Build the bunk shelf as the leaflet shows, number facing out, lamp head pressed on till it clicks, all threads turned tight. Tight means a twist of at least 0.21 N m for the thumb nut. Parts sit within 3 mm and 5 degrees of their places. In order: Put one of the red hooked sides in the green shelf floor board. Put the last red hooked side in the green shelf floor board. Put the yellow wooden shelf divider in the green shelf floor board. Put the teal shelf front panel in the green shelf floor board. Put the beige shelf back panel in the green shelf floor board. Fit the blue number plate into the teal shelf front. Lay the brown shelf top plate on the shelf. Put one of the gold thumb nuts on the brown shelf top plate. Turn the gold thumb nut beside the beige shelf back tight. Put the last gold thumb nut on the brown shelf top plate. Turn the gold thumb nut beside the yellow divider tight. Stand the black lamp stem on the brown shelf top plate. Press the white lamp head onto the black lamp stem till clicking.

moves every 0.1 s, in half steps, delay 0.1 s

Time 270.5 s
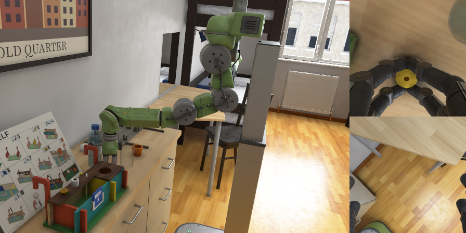C519 R588616776475590536587505548126t518426647i518574647m482574647r482426647e581572680 L443670548500600500488500599000t518506648i518492648m482491647r482506648e519595549

L500496498t500495497i500508496m500506497r500492496
L498476496498504500500t500493496i500511495m500508495r500490495
L496448494496508500500t500490495i500515493m500512494r500486493
L492424490494512502500t500490495i500515493m500513494r500486493
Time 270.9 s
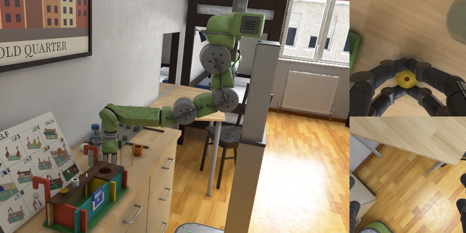C519 R588616775475590536588505548126t518426647i518574647m482574647r482426647e581572680 L443665548500600498491502600000t519503646i518496646m482494646r482504646e519593549

L485408485492514504500
L477402481494512506500
L469404481496508508500m500511495
L461408478499498512500
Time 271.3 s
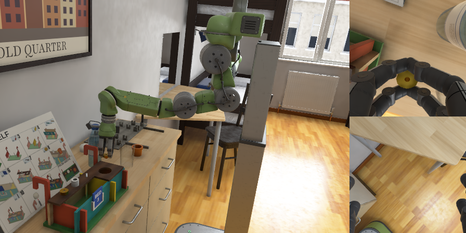C519 R588616776475590536588505548126t518426647i518574647m482574647r482426647e581572680 L439647545496600494499506600000t519502646i518496646m482495645r482503646e518588549

L453412474501488516500
L450422462503480516500
L452434448503474514500
L463454434504468510500
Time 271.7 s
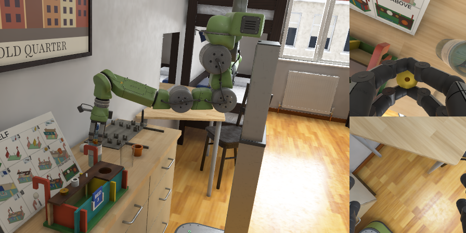C519 R588616776475590536587505548126t518426647i518574647m482574647r482426647e581572680 L427628537485599494485504599000t519502646i518496646m482495645r482503646e512580547

L475474425504466506500
L490496421506466500500
L502510422506466496500
L509520424504466494500
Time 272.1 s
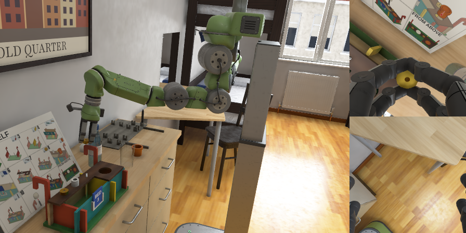C519 R588616775475590536587505548126t518426647i518574647m482574647r482426647e581572680 L423626523485599494464500593000t519502646i518496646m482495645r482503646e508578542

L515526427504466492500
L521530429506466490500
L523530429506466490500
L525532431506468490500
